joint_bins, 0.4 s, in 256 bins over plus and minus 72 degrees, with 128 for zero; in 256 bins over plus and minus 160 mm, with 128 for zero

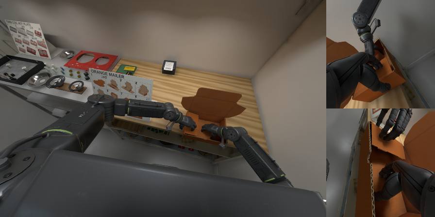R joints -5 43 -22 101 56 -49 -35, 390 -239 876, -2 -4 -100, 64 76 -5, 52, tips 13 7 105, 17 73 105, 3 70 105, -10 72 102, -23 74 92. L joints 56 20 -97 90 74 -30 -25, 384 -97 937, 0 -14 -99, 1 99 -14, 50, tips 12 -8 105, 18 -69 105, 3 -72 105, -11 -69 102, -23 -69 92. Torso joints 909. Base. Head 8 58. Camera 119 11 1565, 53 8 -85, 14 -99 0

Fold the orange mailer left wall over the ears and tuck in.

128 128 128 128 128 128 128 164 128 128 128 128 127 128 128 129 128 128 128 128 128 128 128 126 124 125 120 130 129 123 126 128 125 128 128 130 128 128 131 128 128 134 128 128 134 128 129 128 128 128 128 128
